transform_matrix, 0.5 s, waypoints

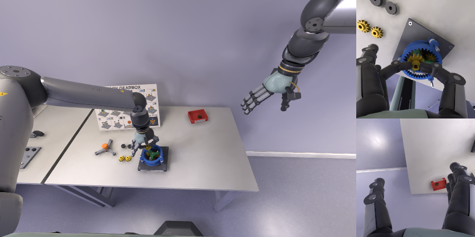R 528 -326 396, 0 0 -100, 0 100 0, 126, tips 0 -75 145, 23 74 147, 0 74 147, -23 74 147. L 513 176 114, -1 3 -100, 38 -92 -3, 11, tips 0 15 128, 23 -78 145, 0 -13 130, -23 -82 144. Base. Camera 136 1 743, 68 2 -73, 2 -100 0
right matrix: -1.000 0.001 -0.002 0.528 0.001 1.000 -0.001 -0.326 0.002 -0.001 -1.000 0.396; gripper: 0.126; thumb: 0.000 -0.075 0.145; index: 0.023 0.074 0.147; middle: 0.000 0.074 0.147; ring: -0.023 0.074 0.147
left matrix: 0.923 0.385 -0.010 0.513 0.385 -0.923 0.030 0.176 0.002 -0.032 -0.999 0.114; gripper: 0.011; thumb: 0.000 0.015 0.128; index: 0.023 -0.078 0.145; middle: 0.000 -0.013 0.130; ring: -0.023 -0.082 0.144
base: 0.000 0.000 0.000

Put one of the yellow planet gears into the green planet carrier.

right matrix: -1.000 0.002 -0.001 0.528 0.002 1.000 -0.001 -0.326 0.001 -0.001 -1.000 0.396
left matrix: 0.948 0.319 -0.009 0.513 0.319 -0.947 0.032 0.176 0.001 -0.033 -0.999 0.107; gripper: 0.000; thumb: 0.000 0.010 0.126; index: 0.023 -0.079 0.145; middle: 0.000 -0.005 0.126
